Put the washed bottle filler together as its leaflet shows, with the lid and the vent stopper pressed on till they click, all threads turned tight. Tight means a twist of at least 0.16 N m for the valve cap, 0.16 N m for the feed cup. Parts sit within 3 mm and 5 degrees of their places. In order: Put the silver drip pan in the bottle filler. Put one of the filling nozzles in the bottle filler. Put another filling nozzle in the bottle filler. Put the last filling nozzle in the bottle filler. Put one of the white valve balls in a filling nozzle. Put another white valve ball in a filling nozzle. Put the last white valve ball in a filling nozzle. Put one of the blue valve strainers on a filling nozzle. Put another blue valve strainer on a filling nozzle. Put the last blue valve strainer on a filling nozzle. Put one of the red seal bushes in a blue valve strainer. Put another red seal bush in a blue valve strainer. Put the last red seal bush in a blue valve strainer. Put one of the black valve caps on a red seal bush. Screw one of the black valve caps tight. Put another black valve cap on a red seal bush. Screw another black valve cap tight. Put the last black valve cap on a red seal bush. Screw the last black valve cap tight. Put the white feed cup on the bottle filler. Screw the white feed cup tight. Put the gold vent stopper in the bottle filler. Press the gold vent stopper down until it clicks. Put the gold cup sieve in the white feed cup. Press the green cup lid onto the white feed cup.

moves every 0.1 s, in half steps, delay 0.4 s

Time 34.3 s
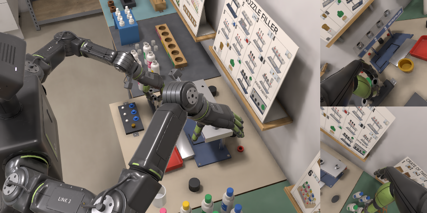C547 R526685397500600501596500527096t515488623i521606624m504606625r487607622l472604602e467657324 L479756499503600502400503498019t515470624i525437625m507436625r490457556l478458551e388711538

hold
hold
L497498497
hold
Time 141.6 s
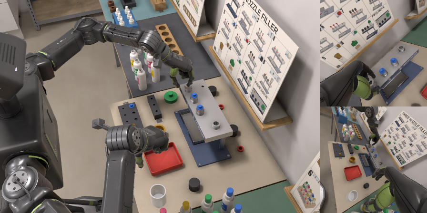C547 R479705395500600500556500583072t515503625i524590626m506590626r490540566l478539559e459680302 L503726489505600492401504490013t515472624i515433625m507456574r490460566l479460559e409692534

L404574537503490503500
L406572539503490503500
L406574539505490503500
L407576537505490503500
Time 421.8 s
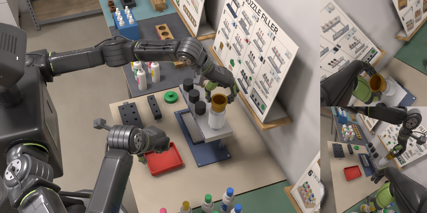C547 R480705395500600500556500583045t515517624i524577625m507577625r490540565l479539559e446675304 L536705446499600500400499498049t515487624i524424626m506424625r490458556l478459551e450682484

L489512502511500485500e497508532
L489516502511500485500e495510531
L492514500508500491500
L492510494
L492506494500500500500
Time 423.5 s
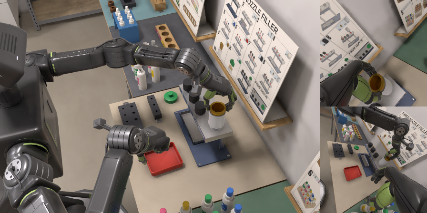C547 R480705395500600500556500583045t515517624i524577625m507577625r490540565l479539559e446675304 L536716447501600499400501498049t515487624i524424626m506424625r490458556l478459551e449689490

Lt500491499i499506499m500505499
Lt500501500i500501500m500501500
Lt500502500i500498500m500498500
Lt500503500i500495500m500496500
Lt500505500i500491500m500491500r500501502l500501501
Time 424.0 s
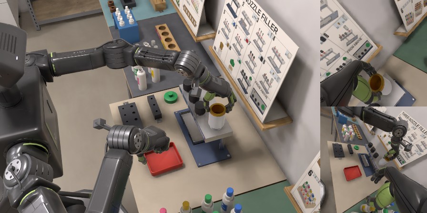C547 R480705395500600500556500583045t515517624i524577625m507577625r490540565l479539559e446675304 L536717447501600499400501498050t515489624i524423626m506424625r490458556l478459551e449689490

L499496501i500493500m500493500r500503503l501503503
Lt501500500i500497500m500496500r500501506l500502505
Lr500501504l500501503
Lt500498500r500500503l500500502
L496496501r500500502l501500502
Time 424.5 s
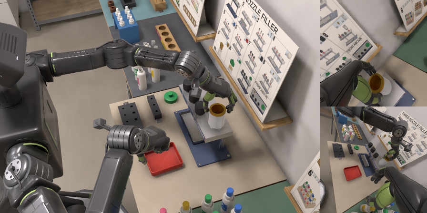C547 R480705395500600500556500583045t515517624i524577625m507577625r490540565l479539559e446675304 L536717447501600499400501498063t514494624i524415626m506416625r490459558l478460552e449689490

L496484504t500488500i500511500m500512500r500500504l501500504
L495466510t500488500
L490462528t500489500i500511500m500512500l500500502
L481472554t500499499i499500499m500500499
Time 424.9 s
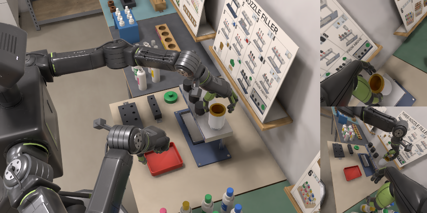C547 R480705395500600500556500583045t515517624i524577625m507577625r490540565l479539559e446675304 L536717447501600499400501498061t515491624i524415626m506415625r490460563l479461557e449689490

L473486578500498500500t500493499i499505499m500504499r500499498l500500498
L469496597t500497500i500505500m500503500r499500500l501500500e474510579
L466502606i500504500r500500501l500500501e466510584
L463508611501498501500t500498500i500502500r500500501l500500501
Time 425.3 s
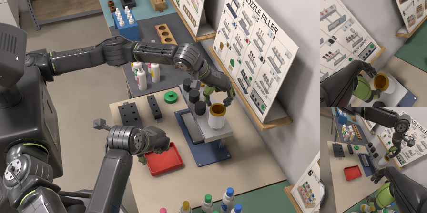C547 R480705394500600500556500583045t515517624i524577625m507577625r490540565l479539559e446675304 L534711452502600499400502498039t515481624i524427626m506428625r490460566l479461560e448687494

L461516610t500494499i500503499m500503499
L461518610500498503500t500498500i500501500m500501500
L460532608t500496500i500502500m500503500r500500499l500500499
L459540604t500502501i500498501m500499501r500501500l501500500
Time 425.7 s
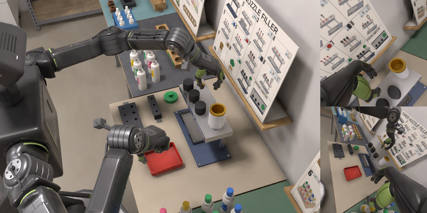C547 R480705395500600500556500583045t515517624i524577625m507577625r490540565l479539559e446675304 L528712475502600499400502496032t515477624i524431625m506430625r490460566l479461560e440690513

L455554594501500501500i500499500m500499500r500500501e440530559
L452564581t500502500i500499500r500500501l500500501e436528554
L449574569e435534547
L447584561
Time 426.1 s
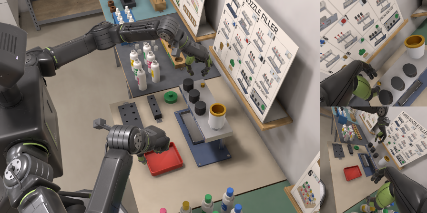C547 R480705395500600500556500583045t515517624i524577625m507577625r490540565l479539559e446675304 L518720500501600499400500495027t515474624i524432625m506432625r490460566l479461559e429696527

L446590554500502500500
L446594548
L448596541500502500500
L451600533500504500500
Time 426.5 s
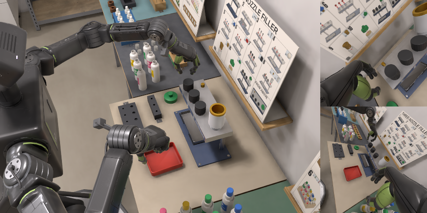C547 R480705395500600500556500583045t515517624i524577625m507577625r490540565l479539559e446675304 L509734513500600500400500495029t515475624i524431625m506431625r490460566l478461560e414703538

L462592523
L477574513
L488548505
L496520501
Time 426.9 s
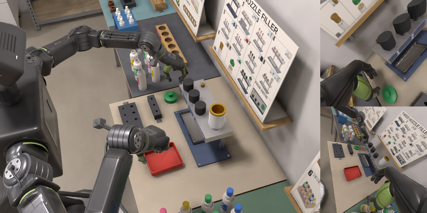C547 R480705395500600500556500583045t515517624i524577625m507577625r490540565l479539559e446675304 L499756523500600500400500497029t515475624i524431625m506431625r490460566l478461560e400711543

hold
hold
hold
hold
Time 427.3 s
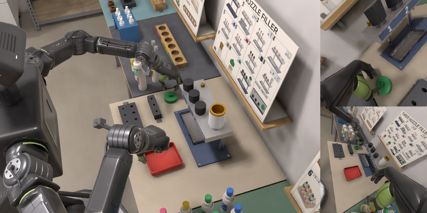C547 R480705395500600500556500583045t515517624i524577625m507577625r490540565l479539559e446675304 L496767524500600500400500498029t515475624i524431625m506431625r490460566l478461560e397715543

hold
L499496499
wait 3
L497510497
L497522497499500501500t500496500i500504500m500505500
L496528498
L497524500t500496500i500505500m500505500
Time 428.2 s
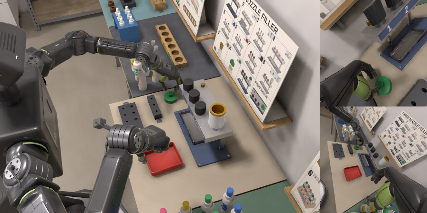C547 R480705395500600500556500583045t515517624i524577625m507577625r490540565l479539559e446675304 L496767524500600500400500497029t515475624i524431625m506431625r490460566l478461560e397715543

L497514500t500497500i500505500m500505500
Lt500497500i500505500m500505500
L499498499t500497500i500505500m500505500
Lt500496499i500502499m500502499r500500499
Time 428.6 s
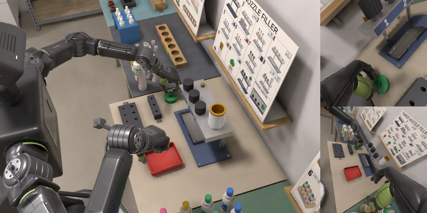C547 R480705395500600500556500583045t515517624i524577625m507577625r490540565l479539559e446675304 L496772524499600499400499498021t515472624i524435625m506436625r490460566l478461560e397717543

Lt501485496i499506498m499506497r500500497l501499498
Lt502475491i498510496m499510495l501500497
Lt503473489i498512495m499512494r500500497l501500497
Lt503474490i497514495m500514494r500500497l501500497
L499494501r500500497
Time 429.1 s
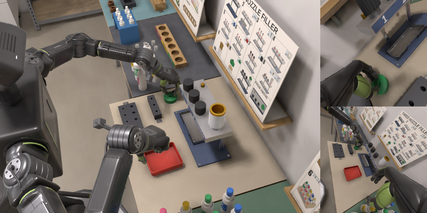C547 R480705395500600500556500583045t515517624i524577625m507577625r490540565l479539559e446675304 L496773524500600499400499497016t515471624i524439625m506440625r490460566l478461560e397718542

L500478500t502479493i498511497m499512495r500500497l500500498e503486506
L503454500t501484495i499508497m499509496r500500497l500500498
L514422498t500494498i500503499m499505498r500499498l500499498
L527394494t500496499i500504499m500502500
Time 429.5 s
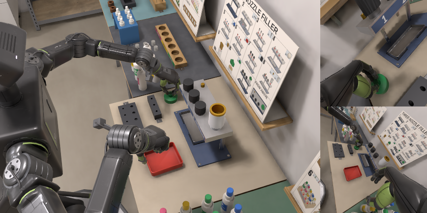C547 R480705395500600500556500583045t515517624i524577625m507577625r490540565l479539559e446675304 L496773524500600499400499497012t515467624i524440625m507440625r490460562l479461556e397717542

L542382490t499506504i501499502m501499503r500500507l500501506
L550386487500498500500i501500502m501500503
L559388479501498499500t499503503i500501501m500501502
L549412477501498499500t500497501i500504500
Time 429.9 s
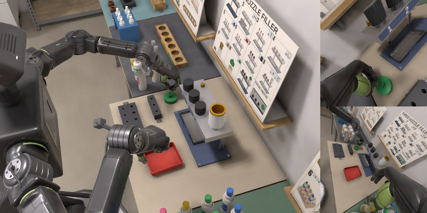C547 R480705395500600500556500583045t515517624i524577625m507577625r490540565l479539559e446675304 L499758524500600499400500497000t516456621i523446623m506448623r491459559l479460553e400712543

L523454487t501495498i499503499m500503498
Lt502484494i498508497m499508496r499499498l500499498
Lt503477489i497511495m499512493r500500497l501500497
Lt501486495i499507498m500507497r500500497l501499497
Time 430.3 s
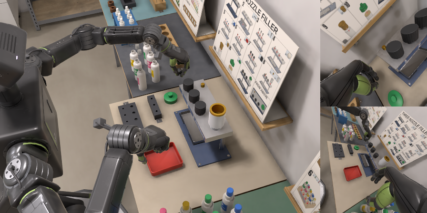C547 R480705395500600500556500583045t515517624i524577625m507577625r490540565l479539559e446675304 L509737520500600499400500497000t515461625i524447625m506449626r491460566l479461560e413704539

Lt500496499i500502500m501501500r500500497l501499497
Lt500499500i500501500m500500501l500500498
L490514501t500502500i500498500m500497500
L476538506t500509500i501490501m500489501r500500502l500500502
